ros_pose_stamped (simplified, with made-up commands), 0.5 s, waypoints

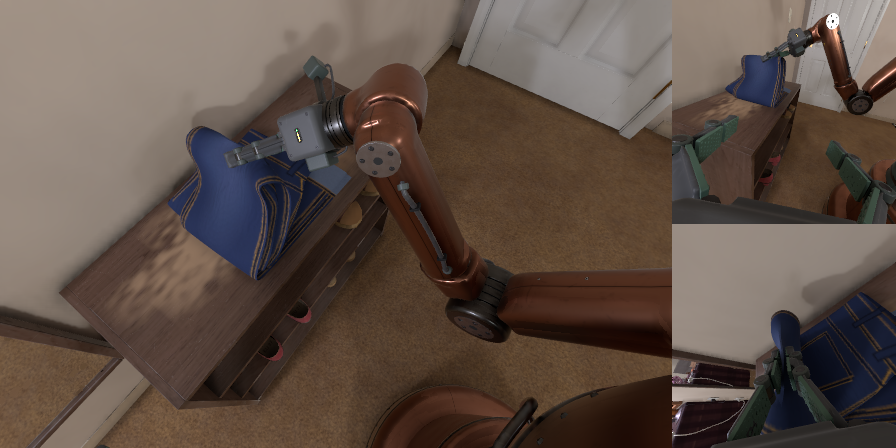R 731 -176 793, 75 40 -53, 4 -82 -57, 9. L 522 203 733, 25 -93 -27, -97 -22 -11, 138. Camera 402 16 1232, 27 -37 -89, -81 -59 0
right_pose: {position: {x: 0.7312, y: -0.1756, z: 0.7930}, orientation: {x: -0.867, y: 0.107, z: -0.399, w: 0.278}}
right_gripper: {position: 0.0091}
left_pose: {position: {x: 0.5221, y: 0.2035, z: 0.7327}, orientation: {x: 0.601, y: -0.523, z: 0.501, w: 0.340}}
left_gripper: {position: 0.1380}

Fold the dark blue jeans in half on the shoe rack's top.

right_pose: {position: {x: 0.7317, y: -0.2772, z: 0.7331}, orientation: {x: -0.843, y: 0.150, z: -0.392, w: 0.336}}
right_gripper: {position: 0.0052}
left_pose: {position: {x: 0.5220, y: 0.2036, z: 0.7325}, orientation: {x: 0.601, y: -0.523, z: 0.500, w: 0.340}}
